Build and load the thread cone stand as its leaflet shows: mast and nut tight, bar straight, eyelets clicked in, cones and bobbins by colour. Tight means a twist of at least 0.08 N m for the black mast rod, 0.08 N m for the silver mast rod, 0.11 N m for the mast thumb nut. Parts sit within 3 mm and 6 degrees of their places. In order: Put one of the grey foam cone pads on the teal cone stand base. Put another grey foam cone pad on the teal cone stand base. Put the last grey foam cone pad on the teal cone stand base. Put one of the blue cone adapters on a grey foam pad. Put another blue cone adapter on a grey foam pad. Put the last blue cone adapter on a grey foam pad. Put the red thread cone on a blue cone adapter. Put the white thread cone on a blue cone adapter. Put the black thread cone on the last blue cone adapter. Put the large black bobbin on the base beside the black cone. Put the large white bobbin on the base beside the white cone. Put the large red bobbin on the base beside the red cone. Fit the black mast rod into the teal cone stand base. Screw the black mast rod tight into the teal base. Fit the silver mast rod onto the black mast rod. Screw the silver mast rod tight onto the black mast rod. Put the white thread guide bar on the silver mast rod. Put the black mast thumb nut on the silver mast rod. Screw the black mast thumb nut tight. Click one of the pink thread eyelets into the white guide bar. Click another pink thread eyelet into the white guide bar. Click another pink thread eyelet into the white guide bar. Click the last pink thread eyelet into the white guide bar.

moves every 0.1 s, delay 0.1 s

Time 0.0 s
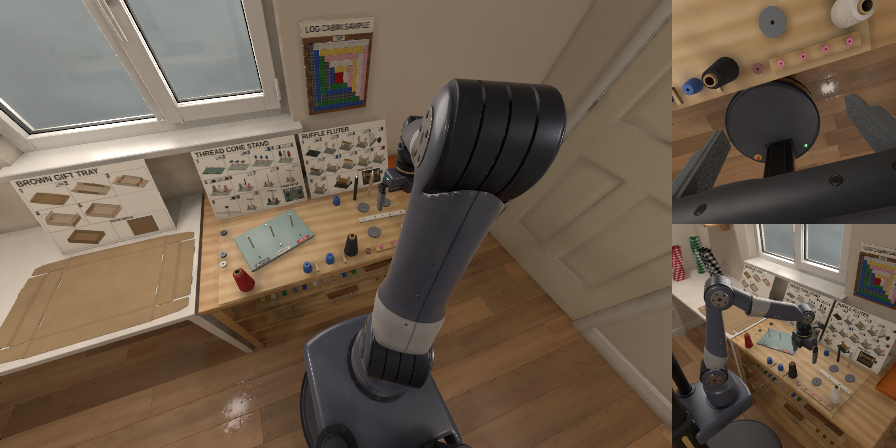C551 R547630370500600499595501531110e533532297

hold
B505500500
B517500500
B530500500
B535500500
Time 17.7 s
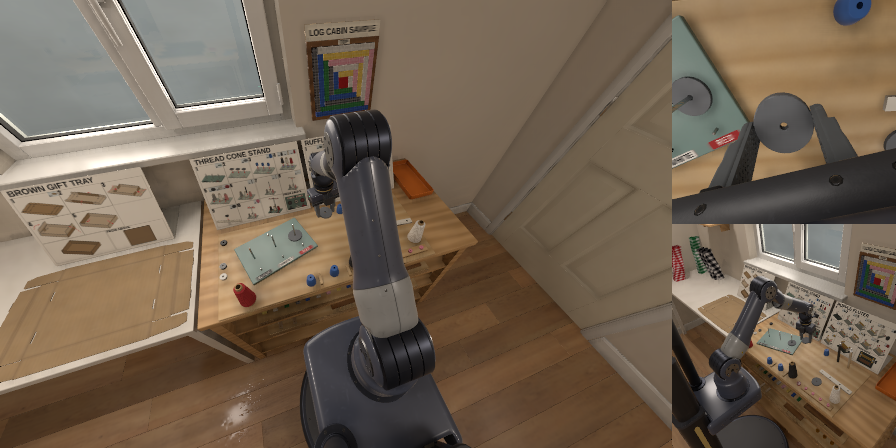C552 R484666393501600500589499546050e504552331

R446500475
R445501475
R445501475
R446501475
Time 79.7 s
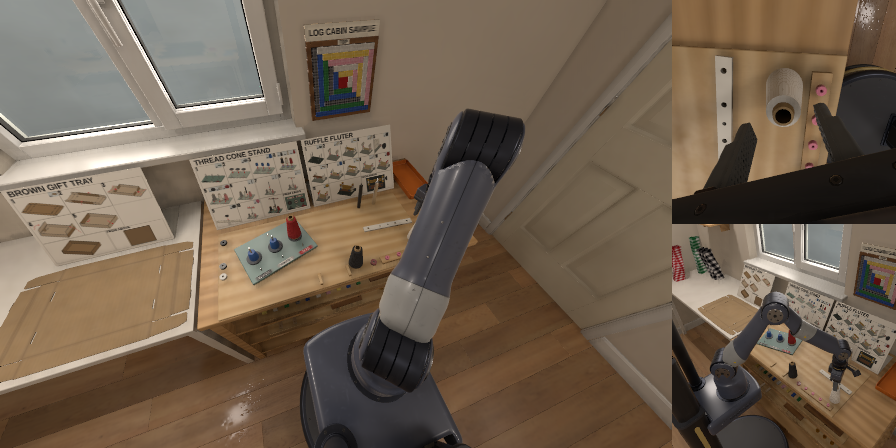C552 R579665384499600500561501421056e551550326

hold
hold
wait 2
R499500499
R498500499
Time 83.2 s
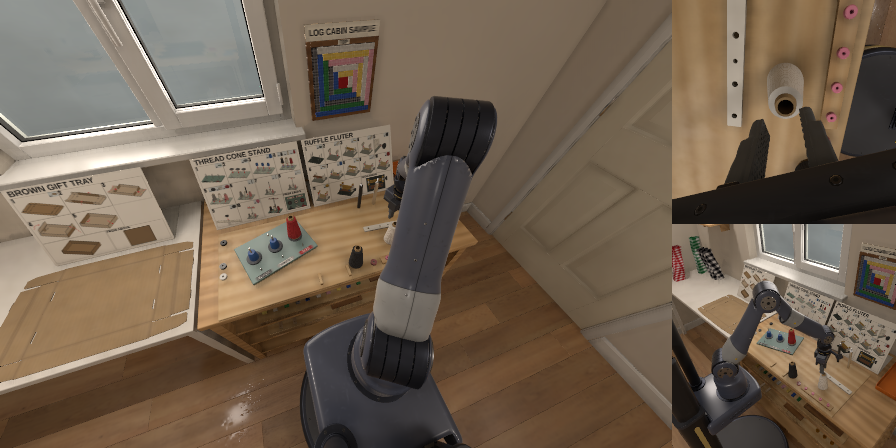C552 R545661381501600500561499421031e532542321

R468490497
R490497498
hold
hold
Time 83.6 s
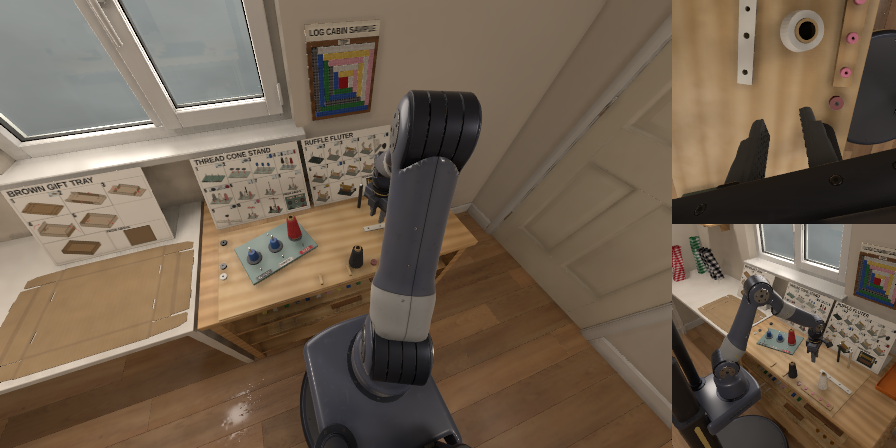C552 R534658380500600500561499421031e528540319

R507500500500500500505
R516501501500500500516
R526502501
R533504502500500500511
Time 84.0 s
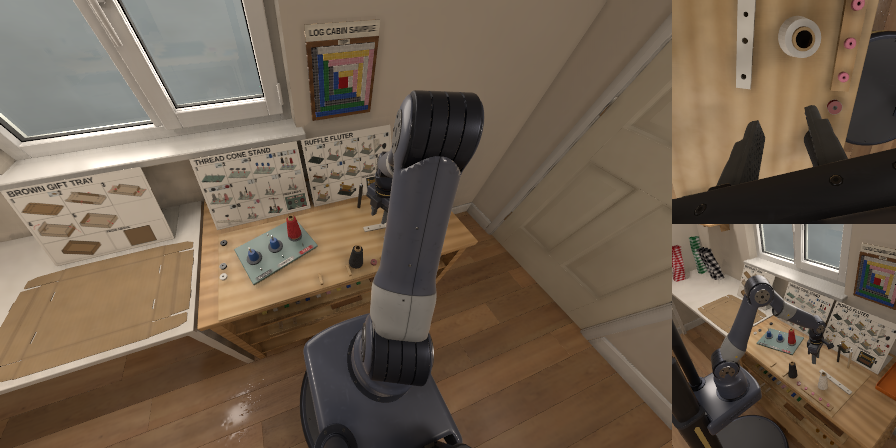C552 R539658381500600499561499421047e531541320

R534507502501500500500
R531510502
R520512501
R509513501
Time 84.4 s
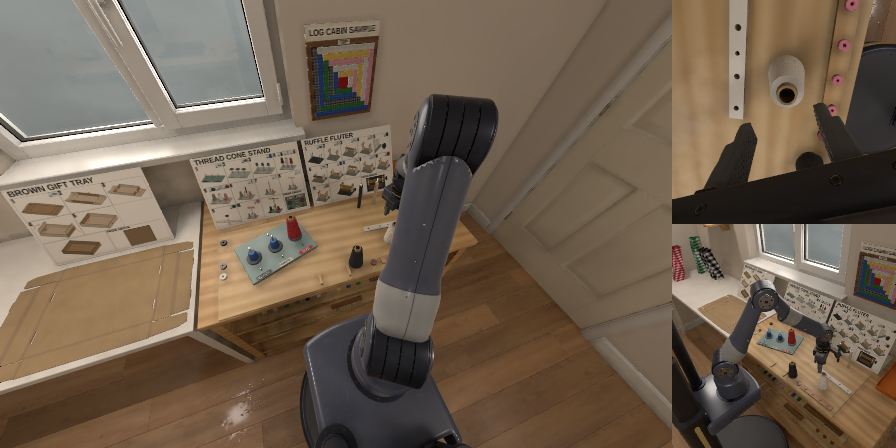C552 R551661381500600500561500421056e537543322

R503508500
hold
hold
hold
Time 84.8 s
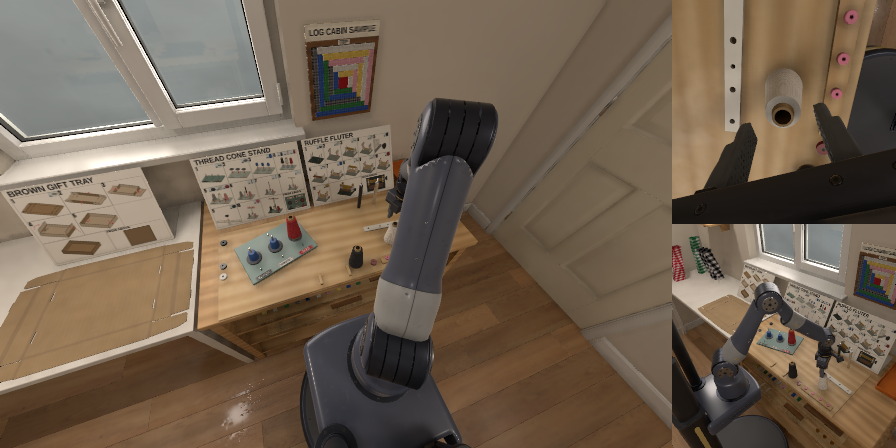C552 R553665382500600500561500421056e538545324

R500508500
R500516501
R500521501
R500522500
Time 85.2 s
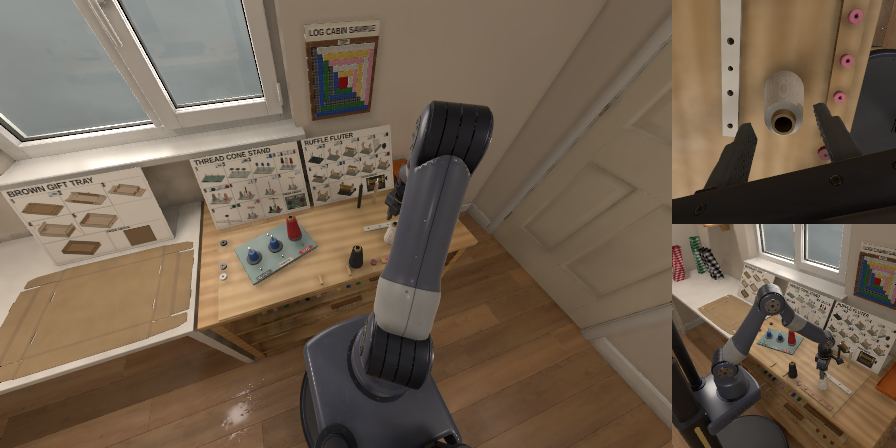C552 R553669382500600500561500421056e539547326

R500518499
R500511499
R500505499
hold
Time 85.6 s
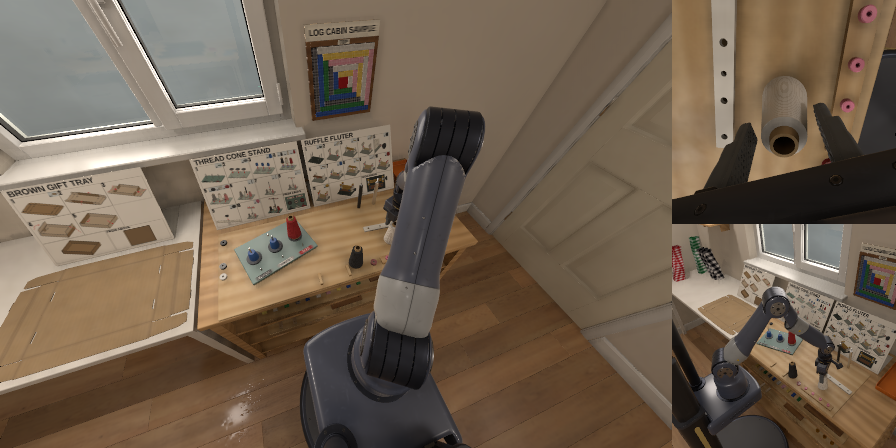C552 R553677382500600500561500421056e540551331

hold
hold
R500499500500500500475
hold
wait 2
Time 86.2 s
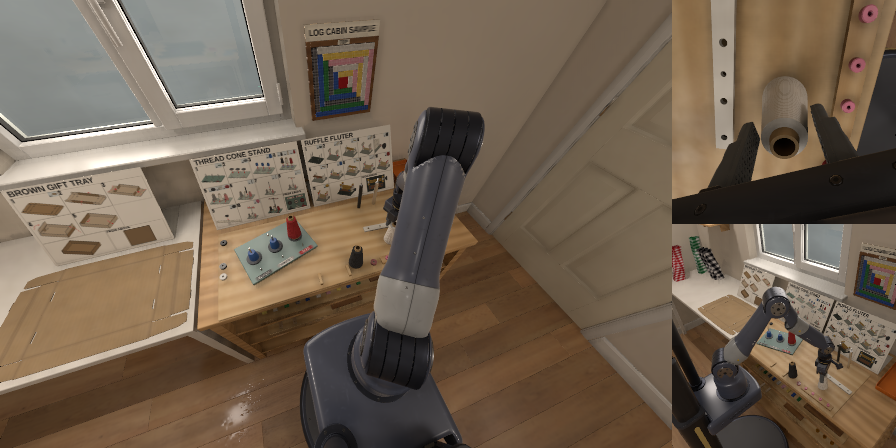C552 R553676382500600500561500421042e540551331

hold
hold
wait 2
R498489499
R492478498
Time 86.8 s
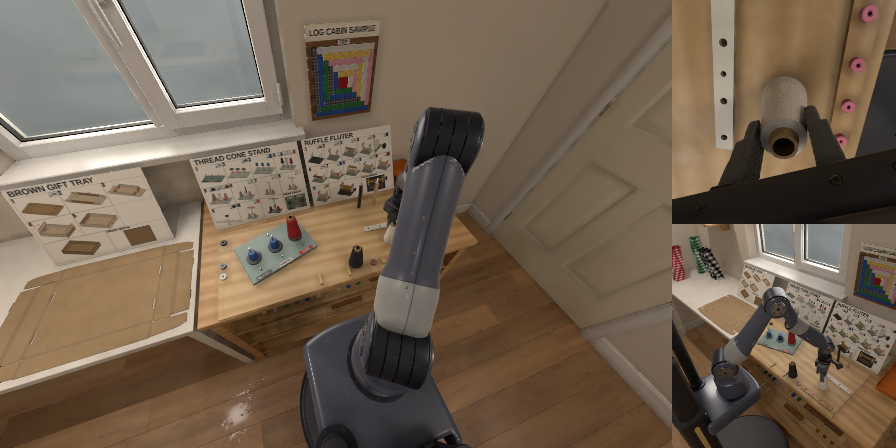C552 R553676382500600500561500421039e540551331

R473475497
R455477495
R445478495
R444479494
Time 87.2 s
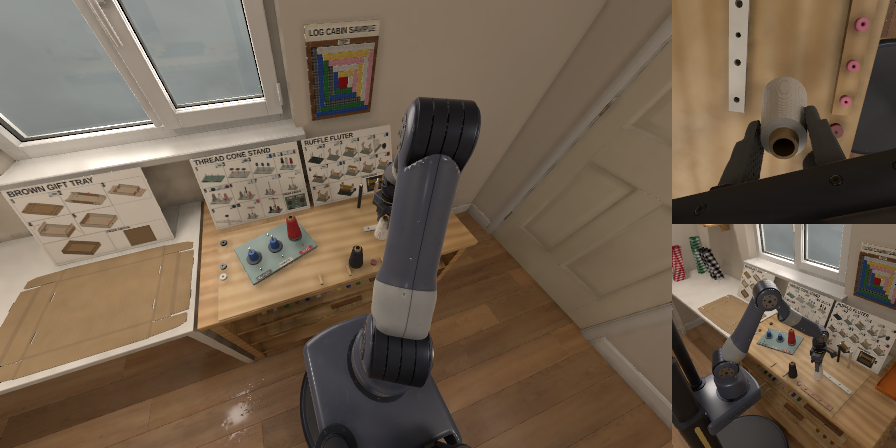C552 R536665381501600500561500421039e530543323

R443479494500500501500
R443479494
R442479494
R443479494
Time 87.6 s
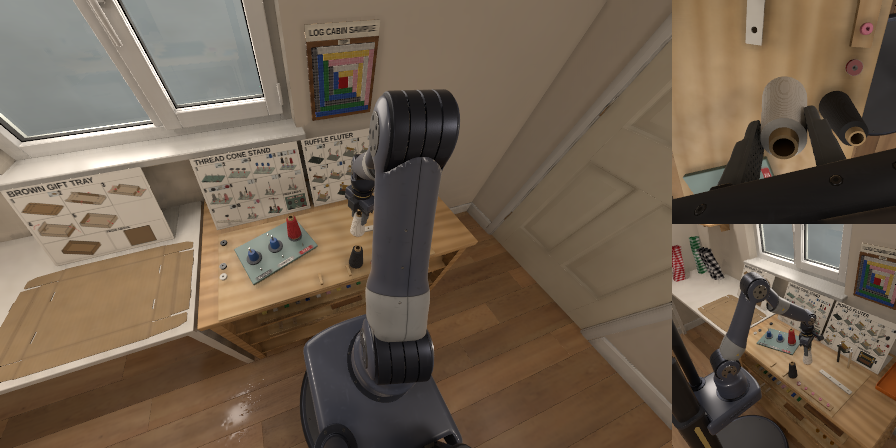C552 R511656379501600500561500421039e518539317

R444479495
R443478495
R443478495500500501500
R444479495
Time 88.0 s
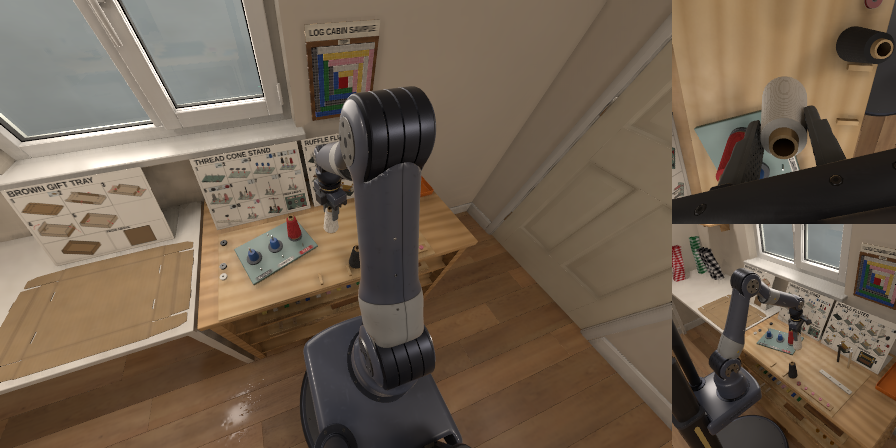C552 R490648377501600500561500421039e511537313

R444479494
R443479494
R444479495
R444482495
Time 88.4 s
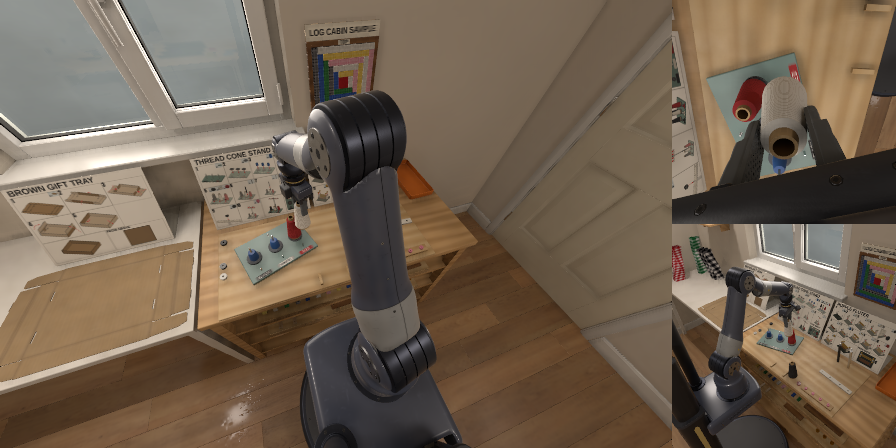C552 R462638375501600500561500421039e500539310

R446492494
R449505495500500501500
R462523497
R476535498
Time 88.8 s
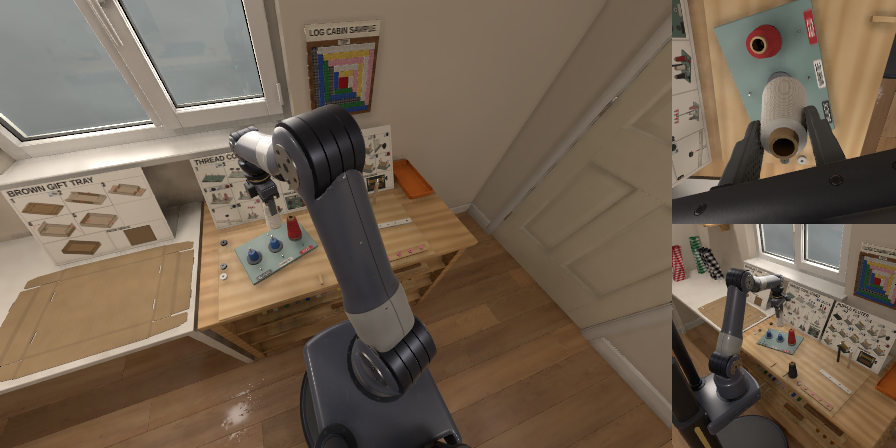C552 R440640373501600500561500421039e489545314

R489534499
R497526499
R501513499
hold
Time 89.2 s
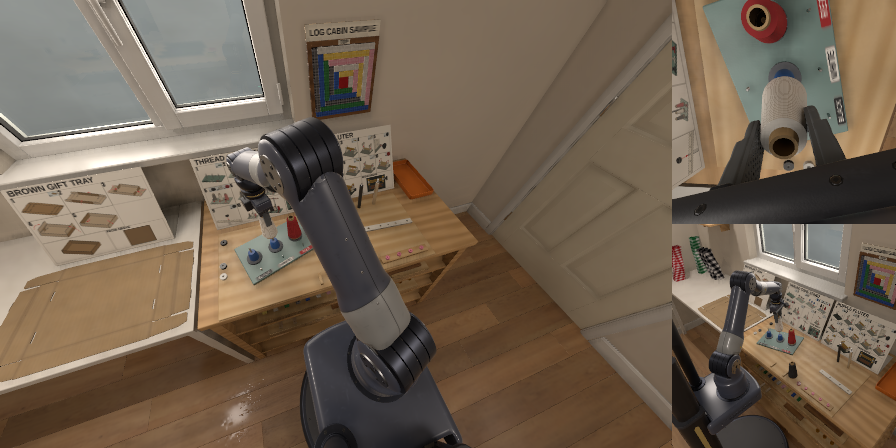C552 R437652372500600500561500421039e485549317

hold
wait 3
R503498500
hold
hold
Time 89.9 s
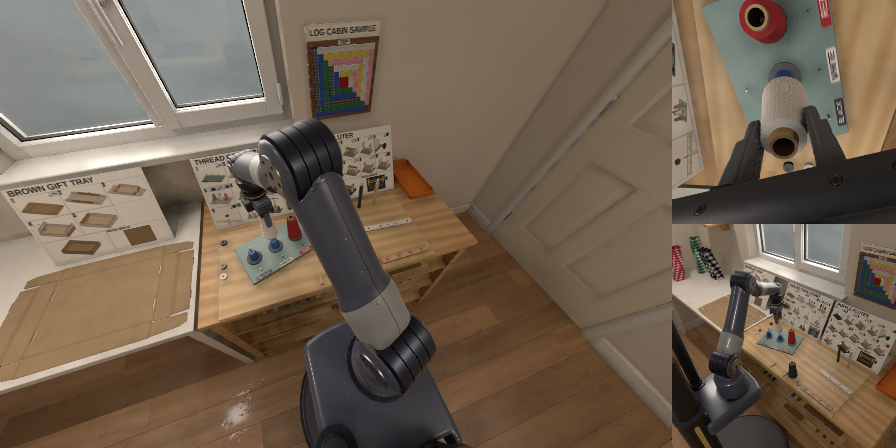C552 R438652373500600500561500421039e485549317

hold
R501508500
R501517500
R501523500
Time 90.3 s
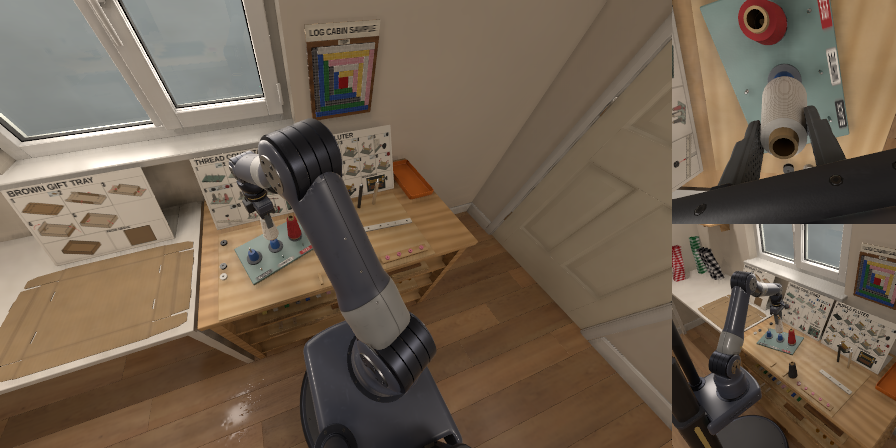C552 R438656373500600500561500421039e484550318

R501525500
R501523500
R501518499
R501509499
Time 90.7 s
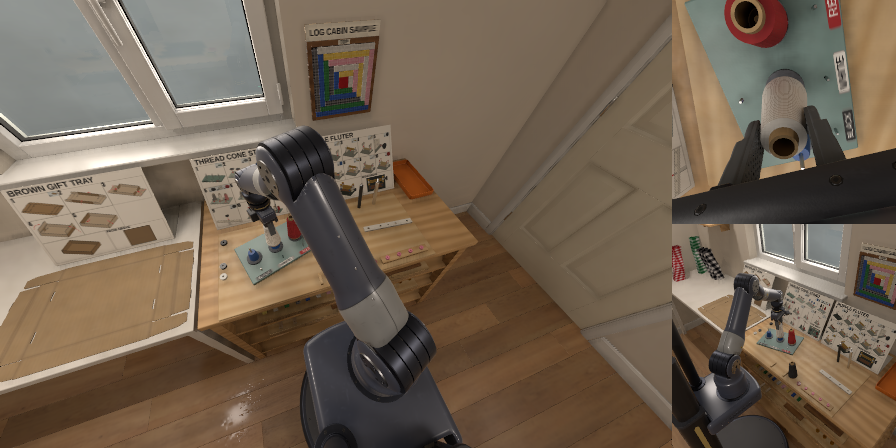C552 R438665373500600500561500421039e482554321

R501503499
hold
hold
R501504500
R501510500
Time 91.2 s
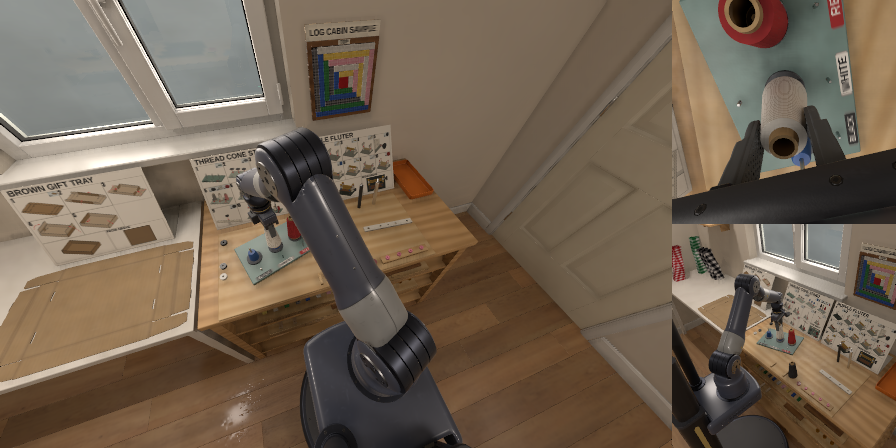C552 R438667373500600500561500421039e481556322

R500510500
R501506499
R501502499
hold
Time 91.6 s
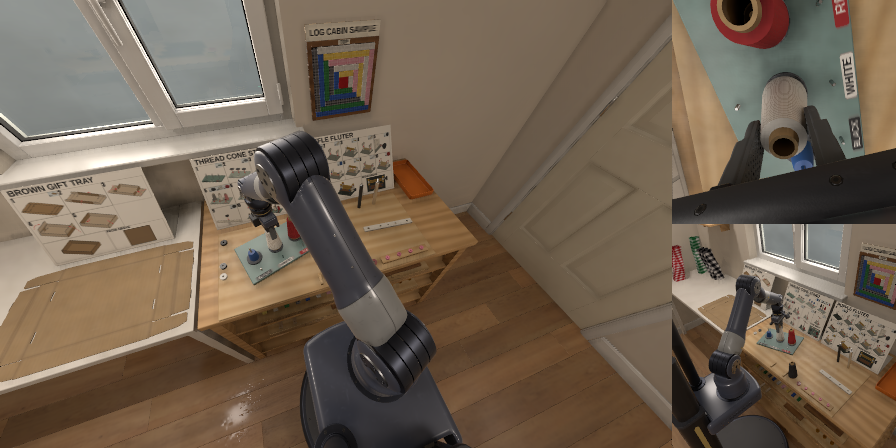C552 R438671373500600500561500421039e480557323

hold
R501499499500500500515
hold
hold
hold
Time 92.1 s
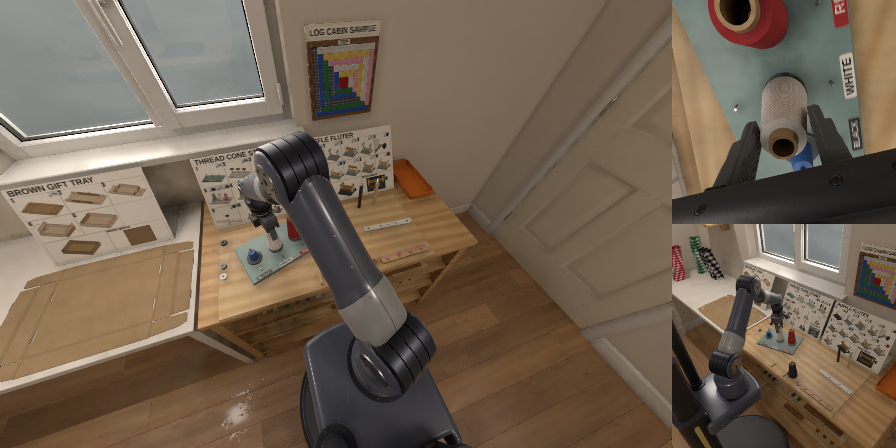C552 R438671373500600500561500421050e480557323

hold
hold
R501489500
R503478499
R512467497
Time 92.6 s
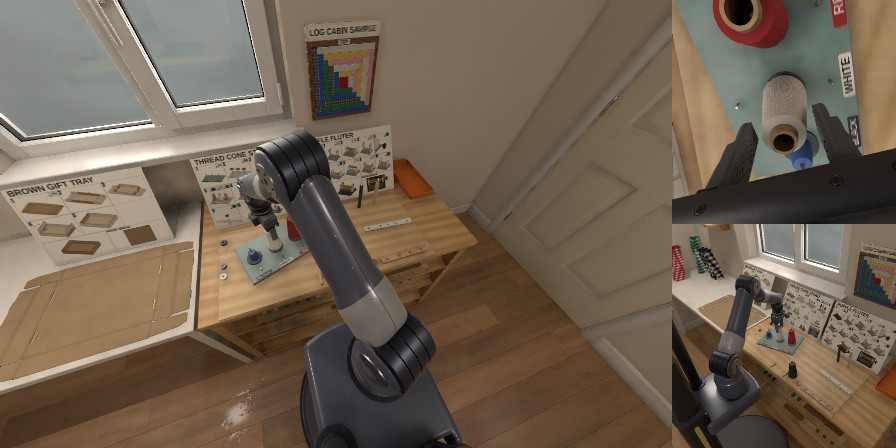C551 R439662374500600500562500422054e483551324

R524464495
R539476492
R550493489
R555501488
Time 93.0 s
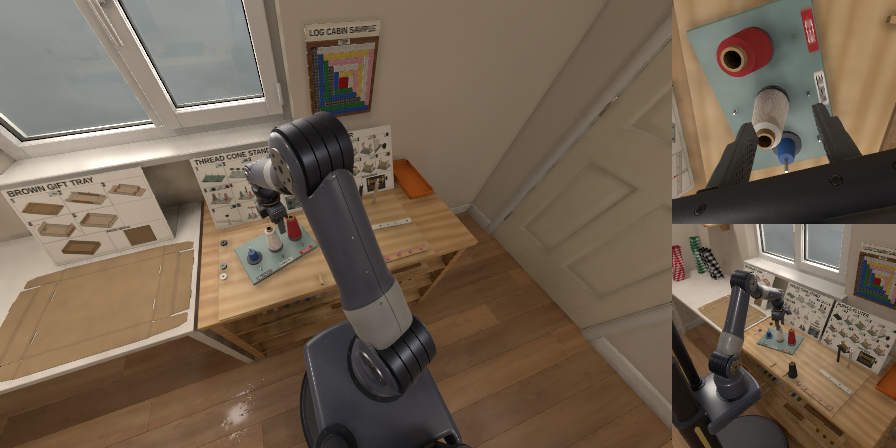C552 R453657369500600500561500421054e492545316

R556502488
R556503488
R557503488500500500503
R556503488
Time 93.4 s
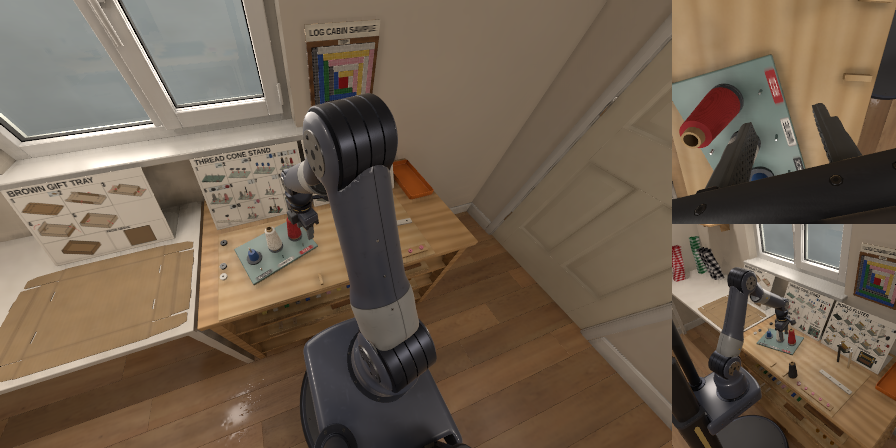C552 R474658365500600500561500421054e501539312

R555503488
R555504488
R555504488
R554503489
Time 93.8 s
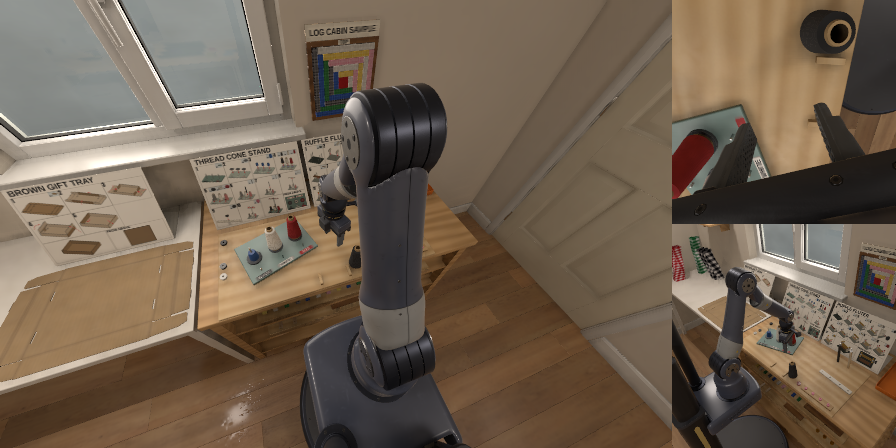C552 R498660359499600500561501421057e512535309

R549504489
R533509493
R517513497
R507510499
